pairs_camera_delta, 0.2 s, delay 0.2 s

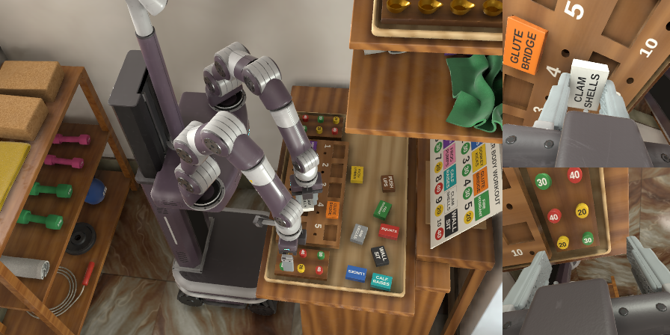R 115 243 1689, 10 57 81, -17 82 -55, 94. L 178 105 1870, 10 57 81, -99 11 4, 39. Base. Camera 2443, -10 -58 -81

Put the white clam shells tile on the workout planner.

L: position x=-13 y=+10 z=+11 rotation rx=+1.3 ry=+7.7 rz=+11.3 grip=-10 | base forward=+0 left=+0 turn_left=+0.0
